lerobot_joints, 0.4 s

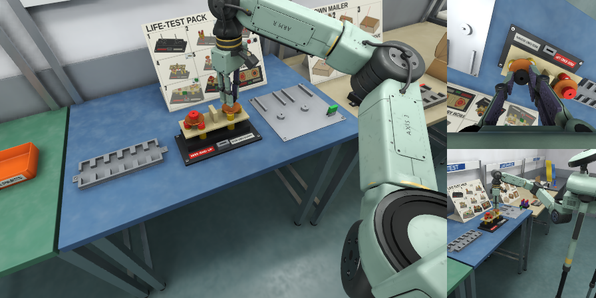R joints 45 105 -73 88 -75 107 -156, 748 13 134, 0 0 -100, -40 92 0, 27. Torso joints 601. Base. Camera 236 232 517, 63 -22 -74, -39 -92 -5
{"j1.pos": 44.7, "j2.pos": 104.9, "j3.pos": -73.2, "j4.pos": 88.4, "j5.pos": -74.8, "j6.pos": 106.9, "j7.pos": -155.6, "grip.pos": 22, "t1.pos": 601.0, "forward.pos": 0.0, "left.pos": 0.0, "turn_left.pos": 0.0}

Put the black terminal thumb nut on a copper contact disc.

{"j1.pos": 44.9, "j2.pos": 104.1, "j3.pos": -73.8, "j4.pos": 89.5, "j5.pos": -75.4, "j6.pos": 106.1, "j7.pos": -155.2, "grip.pos": 14, "t1.pos": 601.1, "forward.pos": 0.0, "left.pos": 0.1, "turn_left.pos": 0.0}
